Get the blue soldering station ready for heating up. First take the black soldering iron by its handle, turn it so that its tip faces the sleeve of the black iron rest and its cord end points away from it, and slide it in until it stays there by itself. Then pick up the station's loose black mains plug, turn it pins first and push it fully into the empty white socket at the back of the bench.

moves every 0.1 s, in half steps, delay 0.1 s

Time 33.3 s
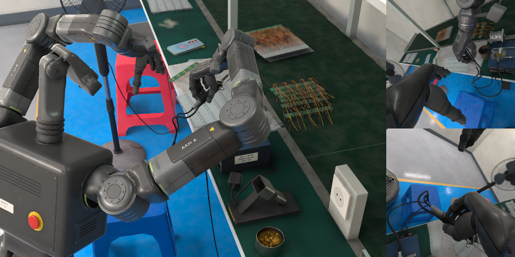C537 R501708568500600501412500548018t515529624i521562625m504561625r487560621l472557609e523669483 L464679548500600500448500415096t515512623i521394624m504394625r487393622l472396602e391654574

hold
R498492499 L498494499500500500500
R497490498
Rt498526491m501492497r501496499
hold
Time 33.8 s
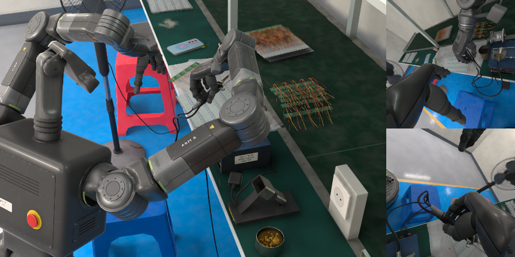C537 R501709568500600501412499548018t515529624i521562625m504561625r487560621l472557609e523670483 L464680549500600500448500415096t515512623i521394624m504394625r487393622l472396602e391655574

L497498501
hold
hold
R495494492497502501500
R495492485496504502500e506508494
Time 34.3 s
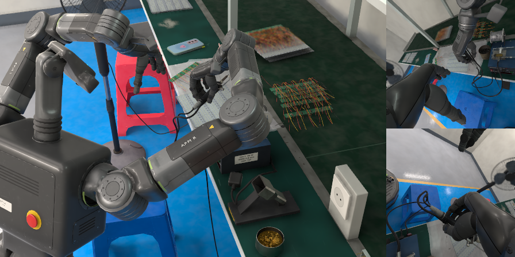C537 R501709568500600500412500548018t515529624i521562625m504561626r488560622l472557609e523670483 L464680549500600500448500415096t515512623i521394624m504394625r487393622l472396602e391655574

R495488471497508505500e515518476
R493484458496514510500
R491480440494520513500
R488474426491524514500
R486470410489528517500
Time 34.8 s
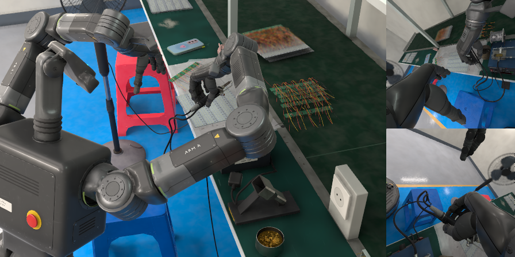C537 R500706557492600497419496559018t514529624i521562625m504561626r488560622l472557609e527672471 L464680549500600500448500415096t515512623i521394624m504394625r487393622l472396602e391655574

R485468401488532519500
R485468396487534520500
R484470398487532520500
R486474399487532520500t500526491
R487478400487532520500
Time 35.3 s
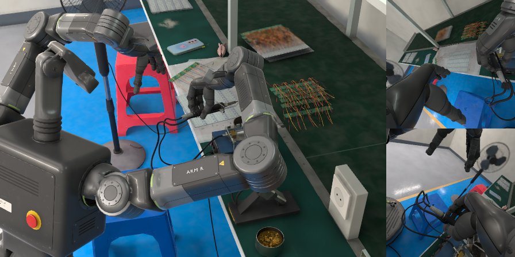C537 R496700533475596492438491578018t514529624i521562625m504561626r488560622l472557609e529677446 L464680549500600500448500415096t515512623i521394624m504394625r487393622l472396602e391655574

R493484403488532519500
R495492407488530519500
R497502411489528517500
R498508413489526517500
R501514416489526517500
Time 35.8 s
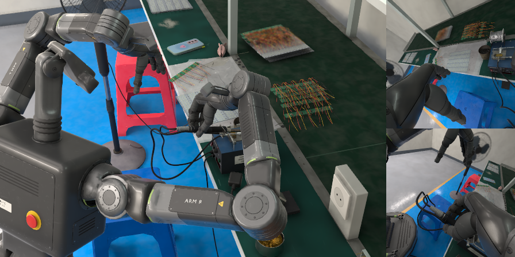C537 R496699511459591491461491592018t515529624i521562625m504561626r488560622l472557609e526693425 L464680549500600500448500415096t515512623i521394624m504394625r487393622l472396602e391655574

R505516418489526517500
R504518422490524515500
R503516431491522514500
R500512443494516510500
R500508455495512508500
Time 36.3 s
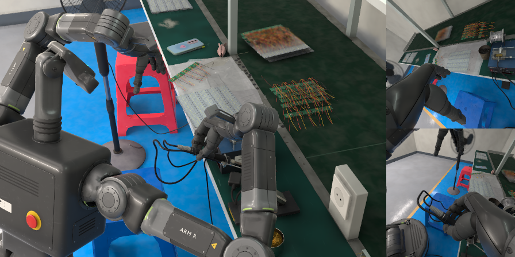C537 R497703494447585495480494598018t515529624i521562625m504561626r488560622l472557609e520712414 L464680549500600500448500415096t515512623i521394624m504394625r487393622l472396602e391655574

R500504469495508504500
R499502478495506504500
hold
hold
Rt501526491r501495498
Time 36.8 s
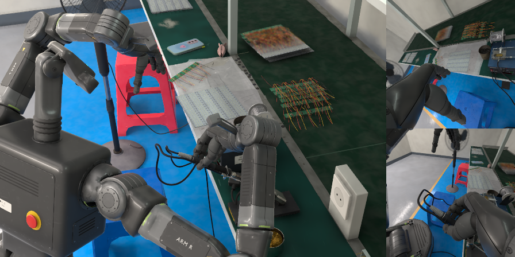C537 R497704490445583495485496599018t515529624i521562625m504561626r488560622l472557609e518717412 L464680549500600500448500415096t515512623i521394624m504394625r487393622l472396602e391655574

hold
hold
hold
hold
R501500498503500499500
R503502499
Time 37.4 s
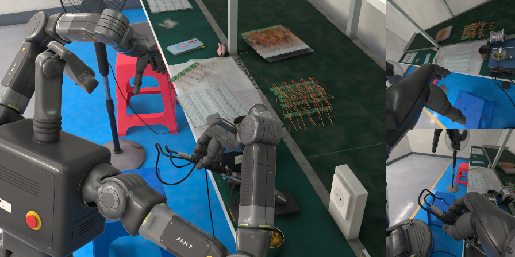C537 R497705490445583495485496599018t516529624i521562625m504561626r488559621l472557609e518717412 L464680549500600500448500415096t515512623i521394624m504394625r487393622l472396602e391655574

R508506498504498500500
R513508499504498500500
R521508497505496503500r500497499
R524506496504496505500
R529504495502494508500
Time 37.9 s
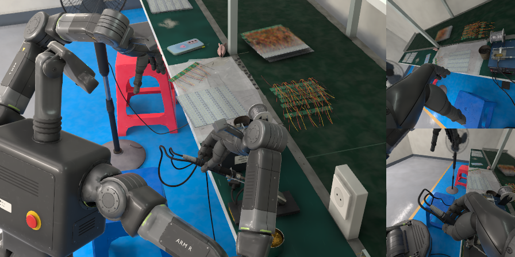C537 R501707490443582497483493598018t516529624i521562625m504561626r488559621l472557609e517719411 L464680549500600500448500415096t515512623i521394624m504394625r487393622l472396602e391655574

R531502496501492510500
R534500495500490512500
R534500495499490513500
R535502496498490515500
R534504498496490514500
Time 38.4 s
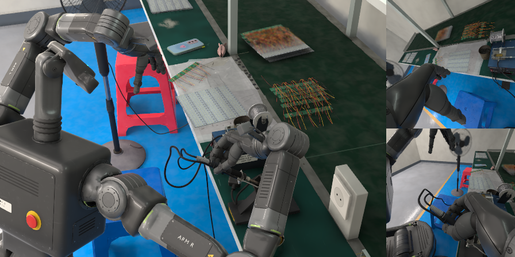C537 R510708489436576492477491597018t516529624i521562625m504561626r488559621l472557609e519716412 L464680549500600500448500415096t515512623i521394624m504394625r487393622l472396602e391655574

R532506499497490512500
R529504499497490512500
R522502499499492509500
R514500500500494507500t498526491m501492496
R506500499
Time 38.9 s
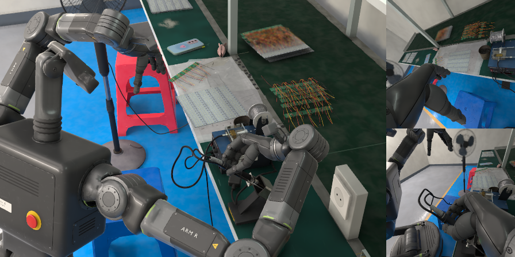C537 R516709489430570486472491595018t516529624i521562625m504561625r488559621l472557609e521712415 L464680549500600500448500415096t515512623i521394624m504394625r487393622l472396602e391655574

hold
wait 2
R498496499
R502500501497498501500
R503502502496498500500
R505504503496498500500
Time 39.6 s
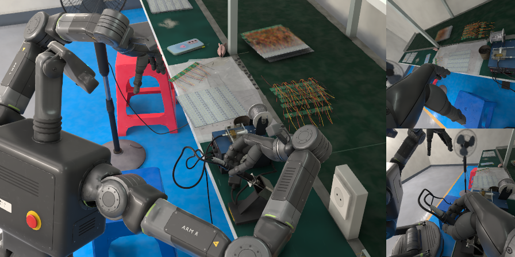C537 R517710489430569484470492595018t516529624i521562625m505561625r488559621l472557609e521710415 L464680549500600500448500415096t515512623i521394624m504394625r487393622l472396602e391655574

R506504502496498500500
R506504502496498500500
R506504502
R506504502
R506506502
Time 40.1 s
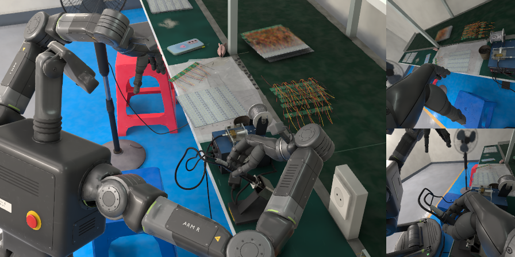C537 R519711490430569482469495595018t516529624i521562625m505561625r488559621l472557609e522708416 L464680549500600500448500415096t515512623i521394624m504394625r487393622l472396602e391655574

R506506502
R506506502
R507504500
R506504499
R504504500
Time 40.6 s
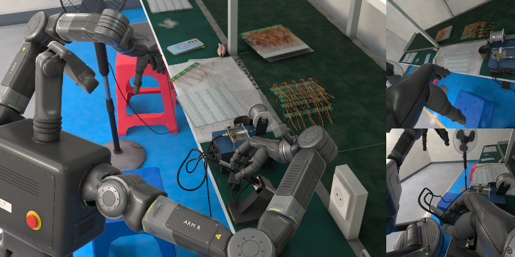C537 R521713490430569482470494595018t516529624i521562625m505561625r488559621l472557609e523708417 L464680549500600500448500415096t515512623i521394624m504394625r487393622l472396602e391655574

R506504502
R506504502
R506504502
R506506502
R507506500
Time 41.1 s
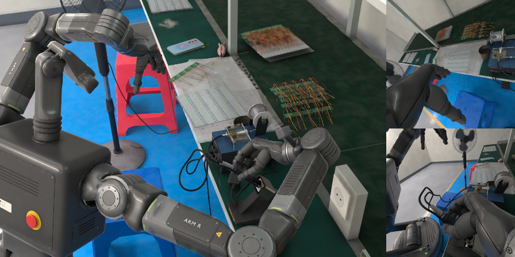C537 R523715491430569482469494595018t517529624i521563625m505561625r488559621l472557609e523707417 L464680549500600500448500415096t515512623i521394624m504394625r487393622l472396602e391655574

R497496498
hold
hold
hold
hold
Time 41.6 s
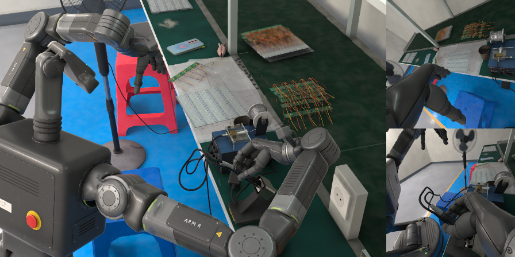C537 R523715490430569482470494595018t517529624i521563625m505561625r488559621l472557609e523707417 L464680549500600500448500415096t515512623i521394624m504394625r487393622l472396602e391655574

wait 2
R497496501
R496498502t496525491i499485495m500492497
R498500503
R501502503
R503504502
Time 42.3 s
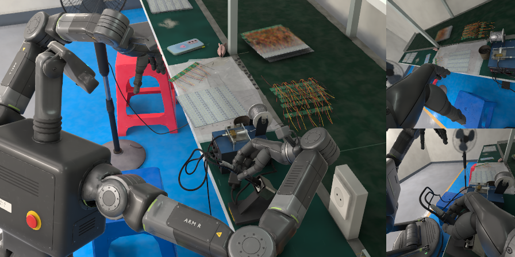C537 R522715491430569482469494595018t516529624i520563625m505561625r488559621l472557609e523707418 L464680549500600500448500415096t515512623i521394624m504394625r487393622l472396602e391655574

R506506502
R496494500
R492488497
hold
hold
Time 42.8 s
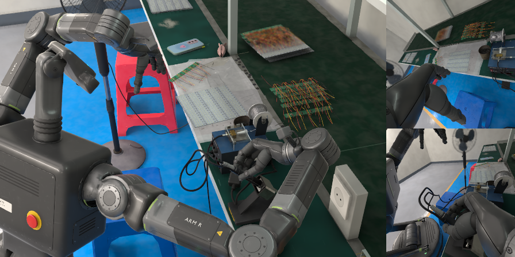C537 R523715491430569482470494595018t515529625i520563625m505561625r488560621l472557609e523707418 L464680549500600500448500415096t515512623i521394624m504394625r487393622l472396602e391655574

hold
hold
hold
R498500499
R500502500
R504504500
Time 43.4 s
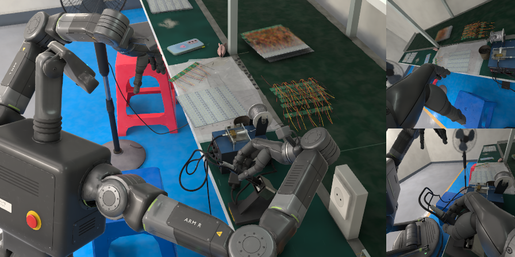C537 R523716491430569482470494595018t515529625i520563625m505561625r488560621l472557609e523707418 L464680549500600500448500415096t515512623i521394624m504394625r487393622l472396602e391655574

R504504500
R504504500
R503504499
R503502499
R502500501
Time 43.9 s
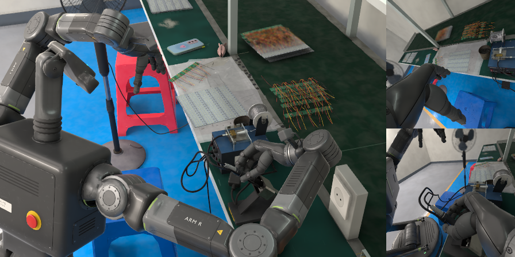C537 R524717491430569482469494595018t515529625i520563625m505561625r488560621l472557609e523706418 L464680549500600500448500415096t515512623i521394624m504394625r487393622l472396602e391655574

R502500501
R498498499
hold
hold
hold
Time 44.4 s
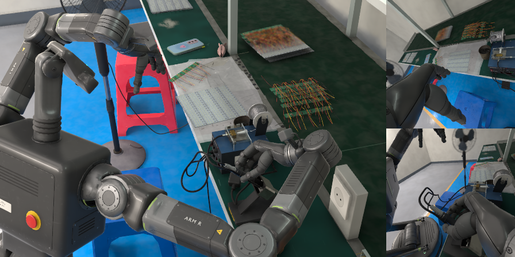C537 R524717491430569482469494595018t515529625i520563625m505561625r488560621l472557609e523706418 L464680549500600500448500415096t515512623i521394624m504394625r487393622l472396602e391655574

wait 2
Rt498523492i500487496r500497499
Rt499511497i500494498m500497499r500499500
Rt500499500i499500500m500501500r500501500
Ri500501500l500501500
Rt499499500i500501500m500501500r500502500l500502500
Rt499498500i500502500m500502500r500502500l500503500
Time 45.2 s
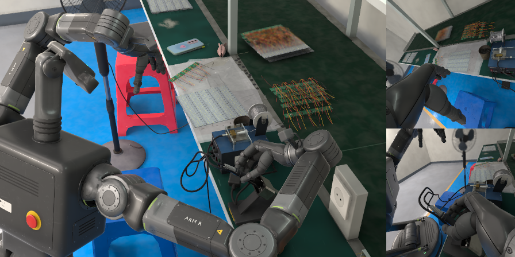C537 R524717491430569482469494595022t516527625i520565626m505563626r488562622l472558609e523706418 L464680549500600500448500415096t515512623i521394624m504394625r487393622l472396602e391655574

Rt500496500i500503500m500504500r500504500l500505500
Rt500492499i500509499m500510499r500511500l498514500
Rt500493500i501511499m500510499r500511500l500515500
Ri501510499m499506500r500508500l500512500
Rl501506500
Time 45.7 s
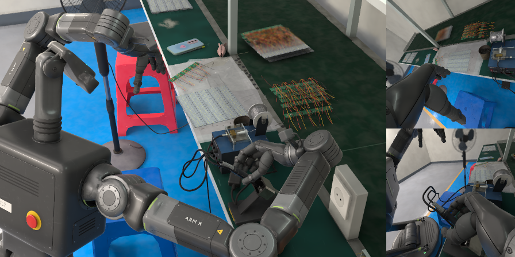C537 R524717491430569482469494595042t515519625i521577625m505574625r488574622l472575609e523706418 L464680549500600500448500415096t515512623i521394624m504394625r487393622l472396602e391655574

Ri500499500l501502500
Ri500496501
Rt500501500
hold
hold
Ri500498500
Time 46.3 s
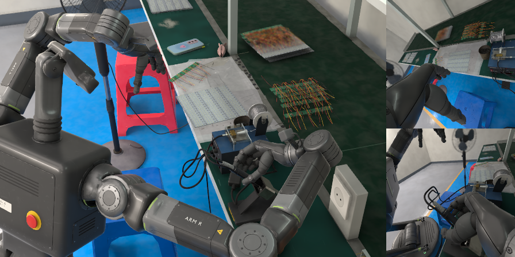C537 R524717491430569482469494595040t515519625i521575626m504574626r488575622l472577609e523706418 L464680549500600500448500415096t515512623i521394624m504394625r487393622l472396602e391655574

hold
R497496501r500501500
R500494500i500499499
R504490500t500499500i500500499m500501500r500501500l500501500
R511484502r500501500
R517476506t500497500i500502500m500502500r500502500l500503500
R523470508l500502500
R526468507t500497500i500503501m500502500r500502500l500502500
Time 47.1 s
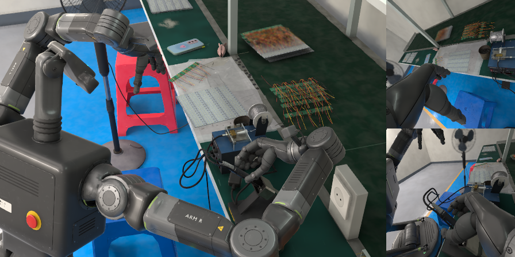C537 R527714492430569482470494595043t515518625i521576625m504576626r487577622l472579609e525702421 L464680549500600500448500415096t515512623i521394624m504394625r487393622l472396602e391655574

R523470505
R518474505i500501500m500502500r500502500l500501500
R512480503r500501500
R507488500
R503494499
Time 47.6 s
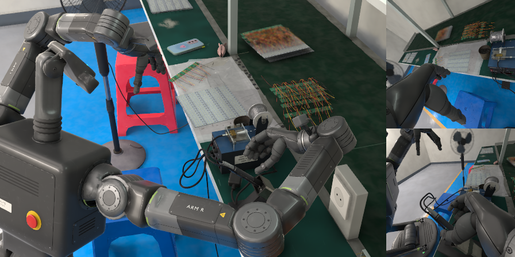C537 R532709494430569482469494595048t515516625i521578625m504579626r487579622l472580609e526697424 L464680549500600500448500415096t515512623i521394624m504394625r487393622l472396602e391655574

hold
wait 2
Rt500498500i500503501
Rt500492501i501510502m501506501r500491497l501497500
Rt500482501i501516501m501515501r501476485l503481496
Rt500477499i502521498m502523500r502463462l506464480
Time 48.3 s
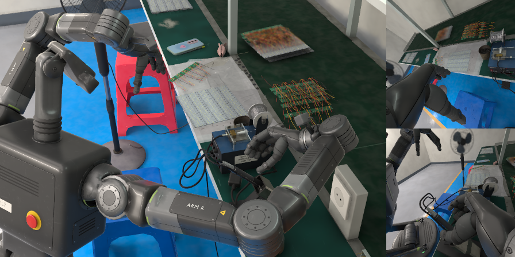C537 R533709494430569482469494595059t515510625i522585627m504582626r488573620l473578609e526696425 L464680549500600500448500415096t515512623i521394624m504394625r487393622l472396602e391655574

Rt500482497i502517497m502521498r502474455l506464459
Rr501488467l502480460
Rl500497475
Rl500500492
Rt500499500r501500498l501500498
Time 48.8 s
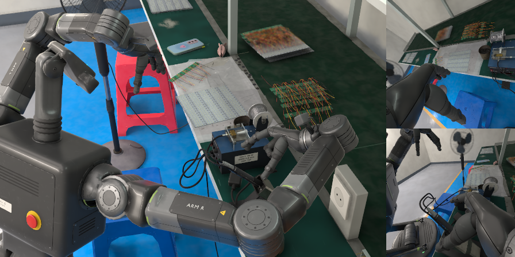C537 R533709494430569482469494595096t515489623i524605624m506606625r490539571l478539563e526696425 L464680549500600500448500415096t515512623i521394624m504394625r487393622l472396602e391655574

Rr500501495l501500497
R497496501t500502501i500498501m500498501r500501496l501500498
R496496502501498498500r500500498l500500498
R494494506505494496500t500503501i500497501m500496500l500500499
R491494511508488491500t500505501i500495501m500496500r500500499
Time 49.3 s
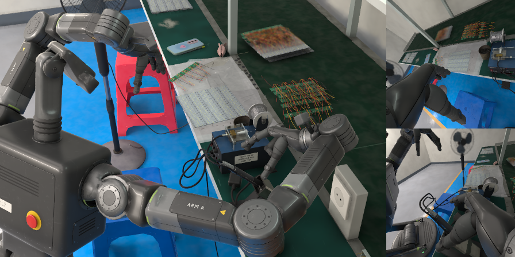C537 R533708494431570481468494595096t515490624i524603625m506604626r490540567l479539560e527696425 L464680549500600500448500415096t515512623i521394624m504394625r487393622l472396602e391655574

R490492515513482487500t500503501i500499500m500500499
R487490520517476485500t500502501i500499500m500499500
R488488523519474481500t500509502i500497501m500495501r500500499l500500499
R487486525520472480500t500503500i500496500m500496500r500500501l501500500
R487488525520472480500t500502500m500495500r500500501
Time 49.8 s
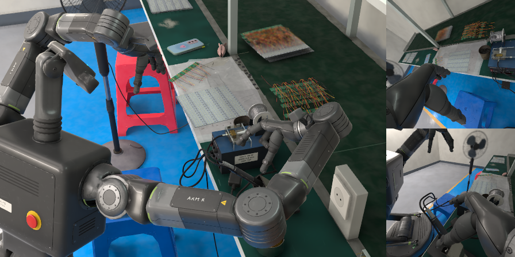C537 R531707499444580480450487586084t515499626i524598626m506599626r490540566l479539559e528690430 L464680549500600500448500415096t515512623i521394624m504394625r487393622l472396602e391655574

R485488524522472481500t500499499i500498499m500496500
R485490524522472481500t500501499i500497499m500495500
R485488524522470481500t500502499i500496500m500496500
R485492524522470481500t500503500i500495500m500495500
R485500524522472481500t500505500i500495500m500496500
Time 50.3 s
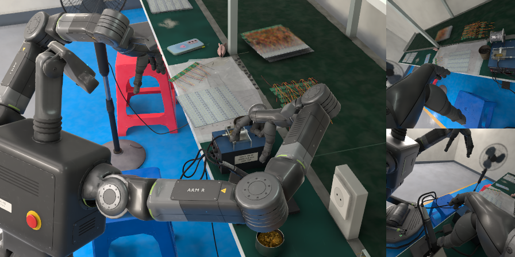C537 R529705505462591484429482568077t515500624i524592625m506592625r490540566l479539560e529685435 L464680549500600500448500415096t515512623i521394624m504394625r487393622l472396602e391655574

R486512522522472481500t500505500i500495500m500495500
R487524520520472480500t500504500i500496500m500496500
R487538520520472480500t500504500i500495500m500495500
R486550519520472480500t500504500m500496500
R487558518522472481500t500504500i500495500m500495500
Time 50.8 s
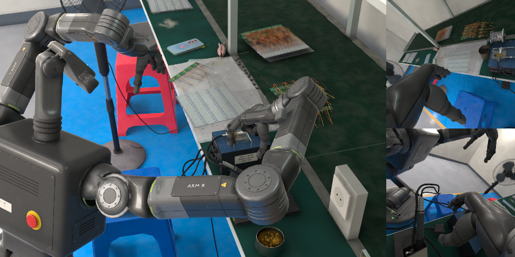C537 R527713510480598493413485547063t515507624i524584625m506585625r490540566l479539560e529684437 L464680549500600500448500415096t515512623i521394624m504394625r487393622l472396602e391655574

R487560518522472481500t500504500m500496500
R489556517521474482500t500504500i500495500m500496500
R489548514517478485500t500504500i500497500m500497500
R491538511515482488500t500504500
R493526507511488490500t500501500i500499500
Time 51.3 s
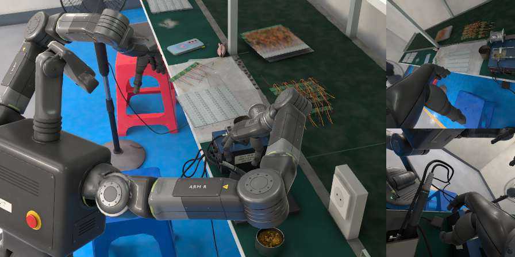C537 R525726515493600505404491527052t515512624i524579625m506579626r490540566l479539560e530687437 L464680549500600500448500415096t515512623i521394624m504394625r487393622l472396602e391655574

R495514504506492494500t500509499i500495500m500495499r500500498l500500499
Rt500502500i500499500m500499500r500500499l499500500
hold
Ri500502500r500500501l500500501
Rl501500500
hold
R497502501
R494512501503500499500t500501500
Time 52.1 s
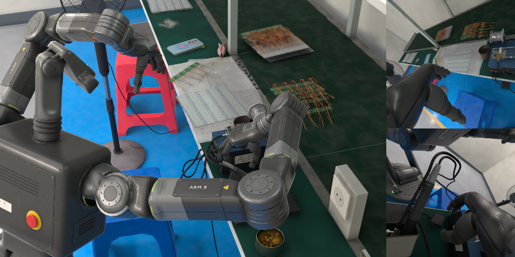C537 R525728515495600508403493523048t515515624i524578625m506578626r490540566l479539560e530687437 L464680549500600500448500415096t515512623i521394624m504394625r487393622l472396602e391655574

R489528502504500498500
R486540503504500498500i500499500m500499500
R485546502504498498500
R486546503t500501500
R489540502
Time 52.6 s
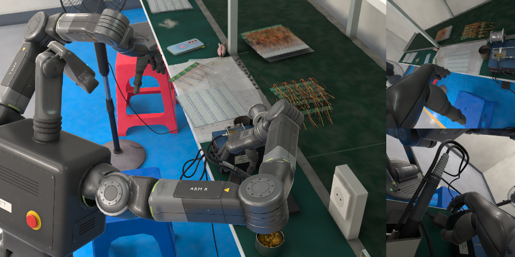C537 R523736516496599510403494522046t515516625i524577625m506577625r490540566l479539560e530690436 L464680549500600500448500415096t515512623i521394624m504394625r487393622l472396602e391655574

R492532502
R494522501
R494514501
hold
hold
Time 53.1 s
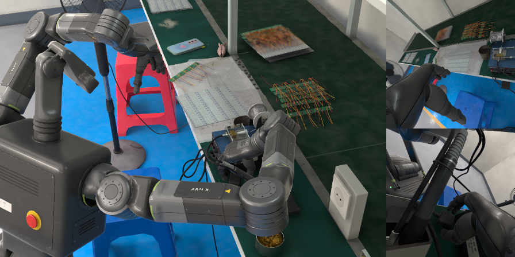C537 R522743517496599511403494522046t515516625i524577625m506577625r490540566l479539560e530691436 L464680549500600500448500415096t515512623i521394624m504394625r487393622l472396602e391655574

R498498499
Rt500504500i500496500m500495500
Rt500505500i500495500
Rt500505500i500495500m500495500
Rt500504500i500495500m500495500
Rt500504500i500495500m500495500
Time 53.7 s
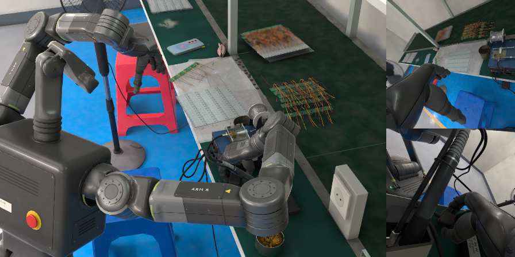C537 R522743517496599511403494522035t515521625i524572625m506572626r490540566l479539560e530691436 L464680549500600500448500415096t515512623i521394624m504394625r487393622l472396602e391655574

Rt500500499i500495500m500497500
Rt501513497i499495499m500495498r500500499
Rt502529491i498488496m500488495r500500497l500500498
Rt504542483i498482493m499481491l501500497
Ri498481493r500500497
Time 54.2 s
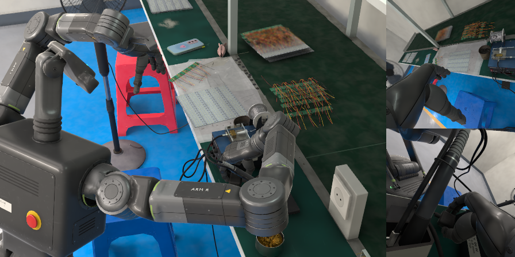C537 R522743517496599511403494522030t515523624i523569625m506569625r490540564l479539558e530691436 L464680549500600500448500415096t515512623i521394624m504394625r487393622l472396602e391655574

Rt505541483i498480494m499480492r500500497l501501497
Rr500500497
Rr500500497l500500498
Rm500480491r500500497l500500498
hold
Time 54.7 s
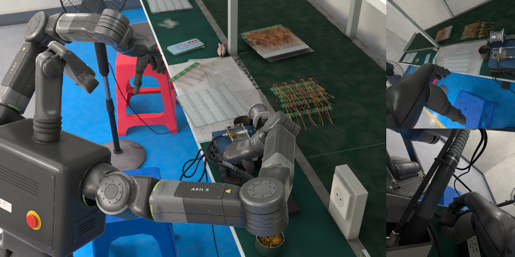C537 R522743517496599511403494522030t515524624i523569625m506569625r490540559l479539554e530691436 L464680549500600500448500415096t515512623i521394624m504394625r487393622l472396602e391655574

Rr500501498l500501498
hold
hold
R498492499r499501499l500501499
R498486499
R498476499
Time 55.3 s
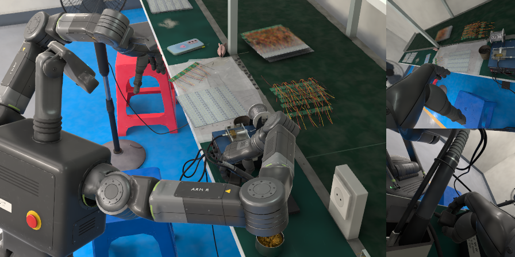C537 R522743517496599511403494522030t515524624i524569625m507569625r490541557l478541552e530691436 L464680549500600500448500415096t515512623i521394624m504394625r487393622l472396602e391655574

R497468498r500501499l500501499
R497456498
R497444498
R498432499e499490502
R498422499e500490504
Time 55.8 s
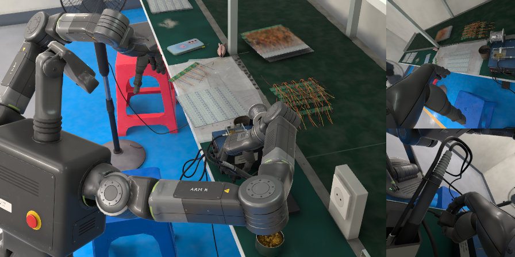C537 R522732516496599511403494522030t515524624i524569625m507569625r490542556l478542551e530689435 L464680549500600500448500415096t515512623i521394624m504394625r487393622l472396602e391655574

R497420498e498484506
R497420498
R497434498
R498452499
R498474499500500500500
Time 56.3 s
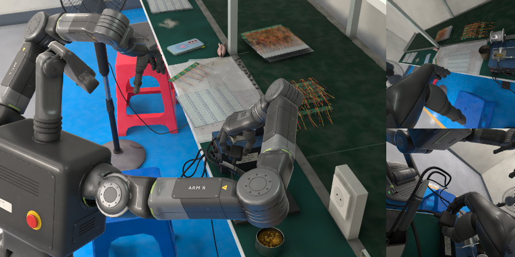C537 R522717516496599511403493522029t515524624i524568625m507568625r490542556l478542551e529685437 L464680549500600500448500415096t515512623i521394624m504394625r487393622l472396602e391655574

hold
hold
hold
R501496498502502497500
R506494499503504495500
R515492498508510491500
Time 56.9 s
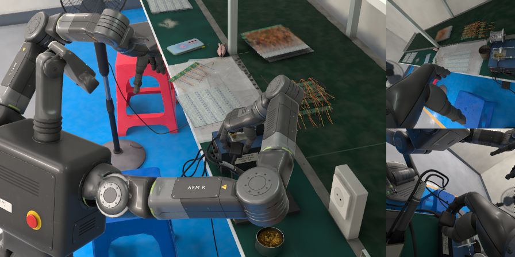C537 R523716516497599513403494523030t515524624i524568625m507568625r490542556l478542551e529685436 L464680549500600500448500415096t515512623i521394624m504394625r487393622l472396602e391655574

R523490498510514488500
R533488497516518482500
R539486498518522478500t505541482i498480493m499481493r500501500
R543486499522524476500
R544488497522524476500
